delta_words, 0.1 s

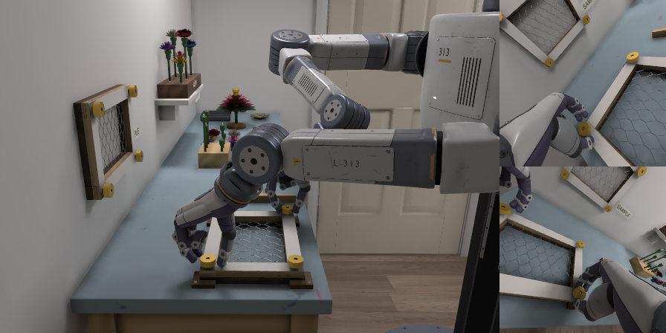R 78 357 795, 0 100 0, -93 0 37, 17, tips 14 30 124, 25 61 125, 6 62 125, -10 43 56, -22 42 51. L -71 357 599, 0 100 0, 91 0 -42, 34, tips 15 -22 124, 24 -71 125, 7 -71 125, -10 -40 66, -21 -39 60. Base. Camera 399, 0 32 95, 100 0 0

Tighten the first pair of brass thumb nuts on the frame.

R away 1 cw 1 close 15t509526490i497487495m499488495r500499500l500500500 L right 0 close 1t500500500i500500500m500500500r500500500l501500499 B500500500
